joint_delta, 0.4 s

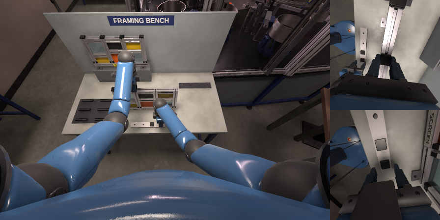R joints -30 22 63 0 -85 -60, 499 24 54, 0 0 -100, 100 0 0, 50. L joints -4 37 72 -1 -110 -87, 639 184 250, 0 2 -100, 100 0 0, 29. Torso joints 845. Base. Camera 94 -1 910, 50 0 -86, -1 -100 0

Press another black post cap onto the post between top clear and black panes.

R501506490500502499500 L502498478502520500490 T499 B500500500
